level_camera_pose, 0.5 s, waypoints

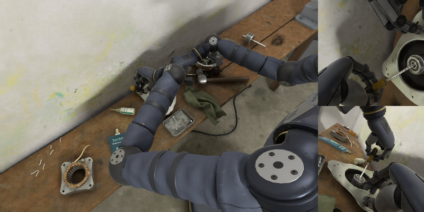R 42 736 580, -39 86 -32, -84 -47 -25, 9, tips 15 35 125, 24 60 126, 7 59 126, -10 40 66, -22 39 60. L -94 694 513, -56 82 -16, 27 0 -96, 13, tips 15 -32 124, 24 -60 125, 6 -61 125, -9 -40 59, -21 -40 53. Base. Camera 783, -3 85 53, 100 3 0
R510684395461586468416453475009t500500500i500500500m500500500r500500500l500500500 L477673378444582484527500404013t500500500i500500500m500500500r500500500l500500500 B500500500

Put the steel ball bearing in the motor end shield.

R510684395461587468415453475013t500496500i499500500 L475676378452587486527499404000t503475490i498511496m499512495r499498498l500499499
